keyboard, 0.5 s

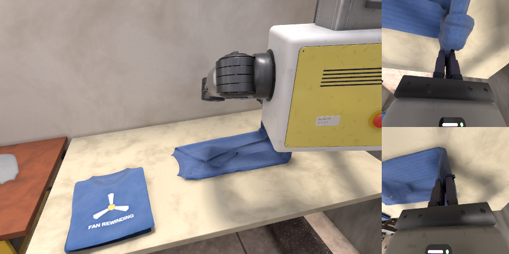R 347 534 1093, 0 100 -1, 98 0 22, 8. L 393 533 886, 0 100 0, 98 0 22, 7. Base. Camera 688, -3 49 87, 100 6 0

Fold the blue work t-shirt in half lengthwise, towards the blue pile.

R> a44 r41 s10 x2 L> a44 r41 s10 x2
